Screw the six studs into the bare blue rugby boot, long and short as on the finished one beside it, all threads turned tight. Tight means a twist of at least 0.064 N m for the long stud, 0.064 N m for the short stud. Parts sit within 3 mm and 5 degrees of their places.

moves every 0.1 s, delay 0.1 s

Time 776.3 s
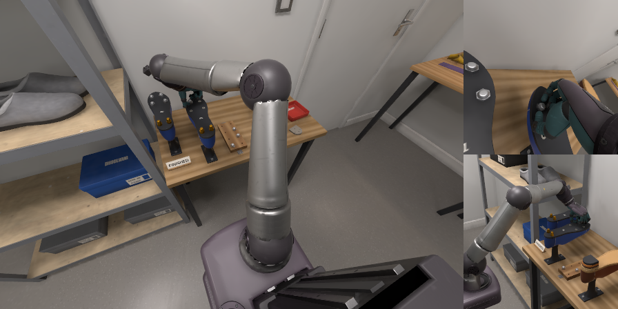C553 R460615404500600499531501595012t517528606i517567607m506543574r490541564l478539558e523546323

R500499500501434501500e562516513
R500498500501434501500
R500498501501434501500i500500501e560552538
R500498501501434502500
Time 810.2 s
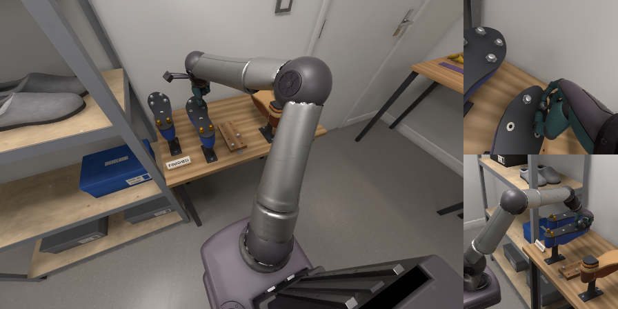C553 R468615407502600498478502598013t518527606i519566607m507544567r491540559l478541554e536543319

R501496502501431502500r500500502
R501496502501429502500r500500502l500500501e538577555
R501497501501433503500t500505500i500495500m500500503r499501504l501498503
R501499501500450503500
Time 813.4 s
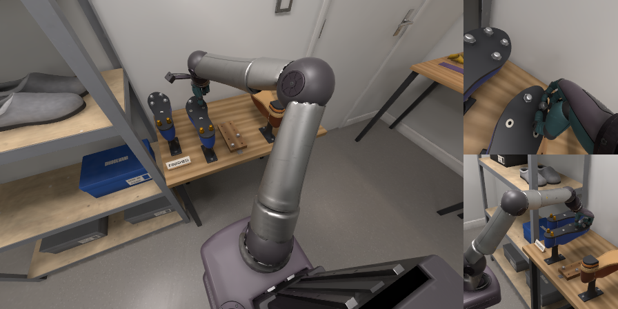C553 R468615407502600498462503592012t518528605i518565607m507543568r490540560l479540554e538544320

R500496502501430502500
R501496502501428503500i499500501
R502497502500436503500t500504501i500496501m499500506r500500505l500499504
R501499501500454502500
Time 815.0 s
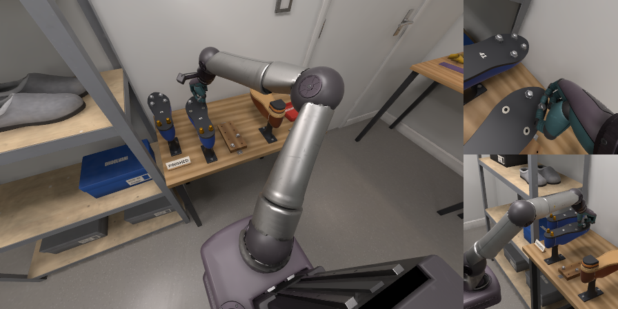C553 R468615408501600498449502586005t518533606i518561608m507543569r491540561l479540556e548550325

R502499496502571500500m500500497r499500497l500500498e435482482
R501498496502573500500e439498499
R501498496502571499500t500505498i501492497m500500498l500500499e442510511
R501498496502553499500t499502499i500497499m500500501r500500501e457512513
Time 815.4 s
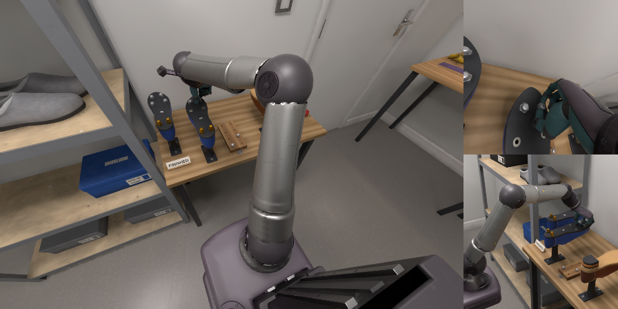C553 R469615408499600498524502597004t519533606i518561608m507543566r490540558l479540553e527542317

R500498497502531499500t499499500i500501500r501500501l500500501
Rt500496502i500503500
R501499498t500494501i500505499
Rt500496500
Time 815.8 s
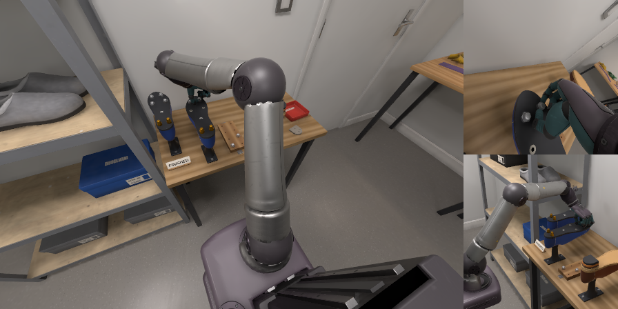C553 R469614407500600500557500582008t518531607i518563608m507543567r491540559l479540554e517544320

hold
Rt499500499m500500503r500500502l500500502
Rt499500500m500500505r499500503l500499504
Rm500500506
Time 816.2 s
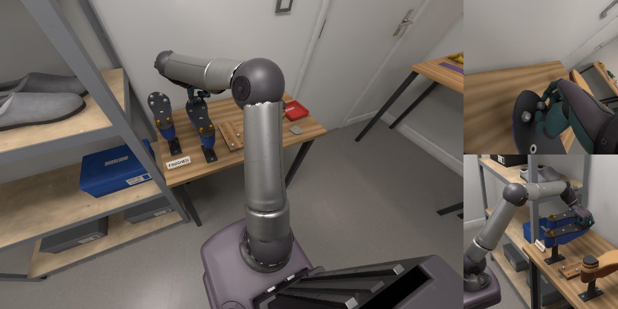C553 R469614407500600500557500582012t518528606i518566607m507543568r491540560l479540555e517545321

Rr499500502l500500503
Rm500500503r500500502
Rr500500502l501500502
Rr500500502
hold
Rr500501502
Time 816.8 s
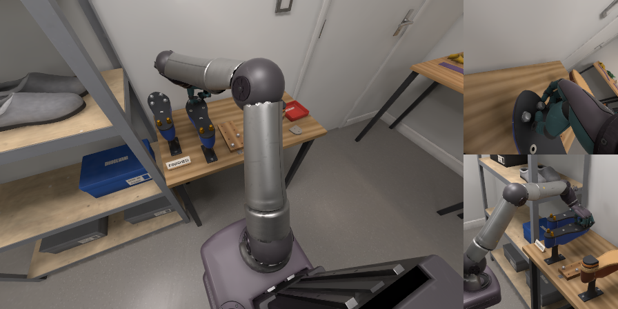C553 R469614407500600500557500582012t517528606i518566607m507543574r490540565l479539560e517545321

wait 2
R502500500500477500500
R502500501500454500500
R503499500500437500500e550488486
R501499500500430500500
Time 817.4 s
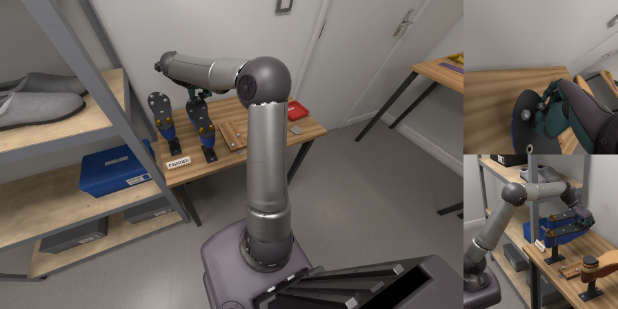C553 R469615408500600499540500591012t517528606i518566607m507543574r490540566l479539560e521543318

R500499500500429500500
R500498501501429501500e569527525
R500498501502430501500
R501497502502429502500i499500501e564564550
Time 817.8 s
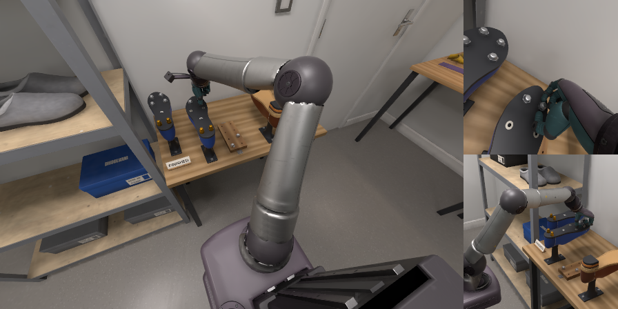C553 R469615408501600498475503597012t517528606i518566607m507543574r490540566l479539560e539544320

R501496502501428502500i499501501
R501497502500426502500t500501500i499500501
R501498501500438502500t500505500i500495500
R501500499500458502500i501495500
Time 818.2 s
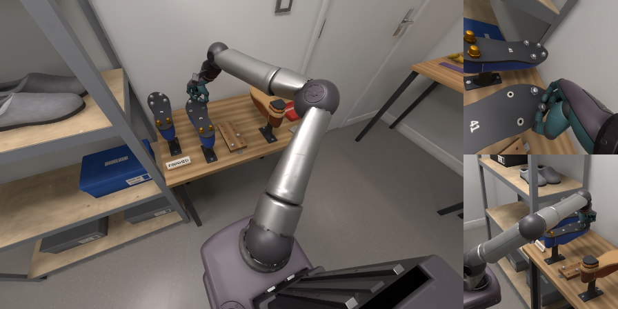C553 R468614408502600500409502542012t517528606i517567608m507543574r490540566l479539560e555564336

R501500498500478502500i501495500
Rt500499500i501495500
R500499499t500497500i500499499
Rt500501499i500496498m500500499r500500499l500500499
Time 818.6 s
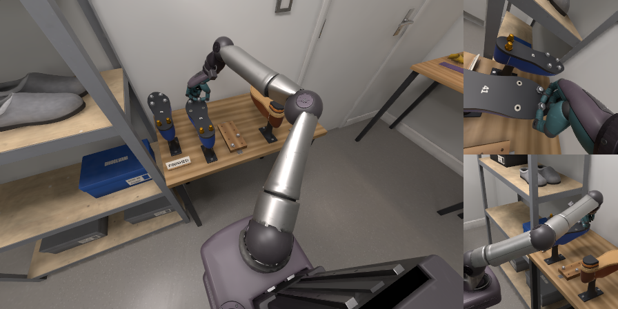C553 R468614408500600501400500506006t517532606i518562609m507543574r490540566l479539560e553574343

R501500499500514500500t501505497i501493496m500500497r500500497l500500497e508493493
R501499499500536500500t501508496i502491495l501500497
R502499498500556500500m500500497r500500497
R502499498500567500500t501508497i502490496m500500497r500500497l501501497
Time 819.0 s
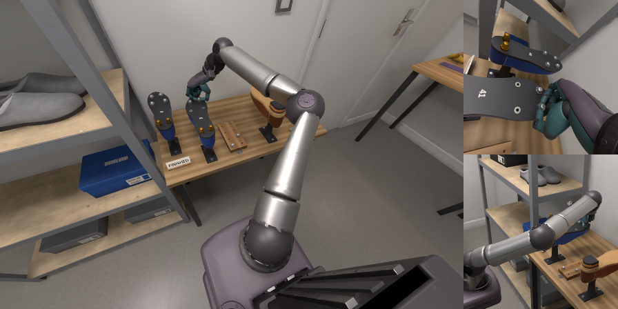C553 R468614408500600500402500519005t518532605i518560607m507543572r490540564l479539558e555572341

R502500497501570501500m500500497e466427444
R502500497501570501500m500500497r500500497
R502500496501570501500i501490495m500500497r500500497l500500498
R502500496501571501500m500500497l500500498e432464466
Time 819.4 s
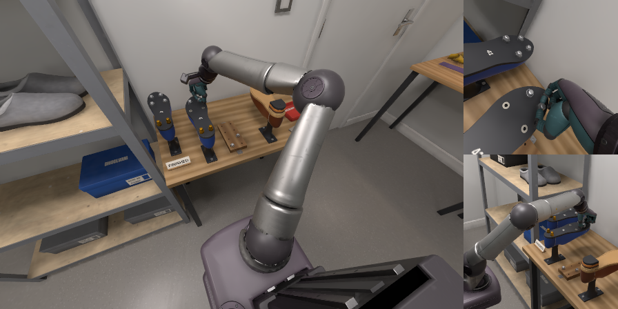C553 R468614408501600499440502580004t518533606i519561608m507543568r490540561l479540555e547550325

R502499497502572501500m500500497r500501497l500500498e435482482
R502499497502574500500
R502498497503568499500t500505498i501493497r500500499
R501498497503548499500t499501500i500498500m500500501r500499501
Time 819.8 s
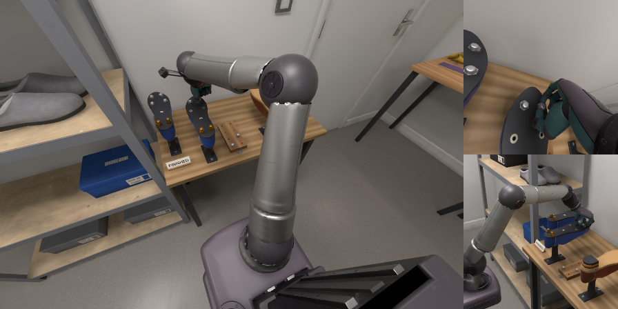C553 R469615408500600498504502600004t519533605i518561608m507543565r491541558l479540553e527542317

R501498497502520499500t500498500i500502500l500500501
R502499499501483500500t500496501i500504500e514495495
R502499500500455500500t500495500i500505499
R502499500500437500500
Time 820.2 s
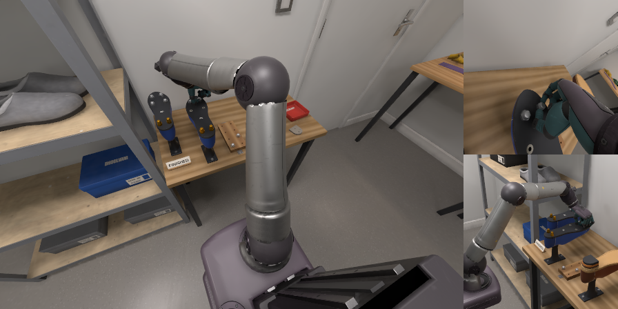C553 R469614407500600500545500589007t519531606i518563608m507543566r491540558l479540553e519543318

R500499500500431500500t499498500i499502500m500500503r500500502l500500502e558502501
R499499501501430500500m500500506r500500503l500500503
R499498502501430501500m500500506r500499503l500500503e570535532
R500497502501430502500r500500502l500500503
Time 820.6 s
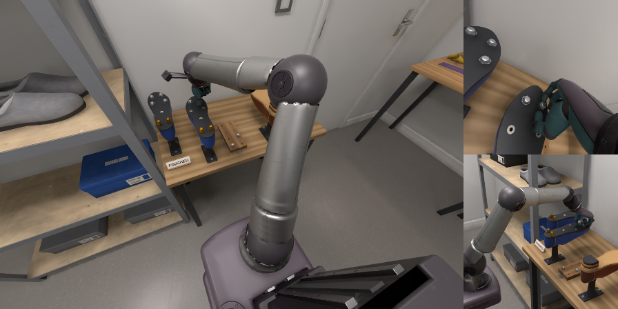C553 R469615408501600498486502599012t518528606i517566607m507543567r491540560l479540554e535542318

R501497502501429502500r500500502
R501497502501427502500e538577557
R501497501501427502500t500503501i500497501m500500502r499501504l500499502
R501498500500443503500t500505500i501495500
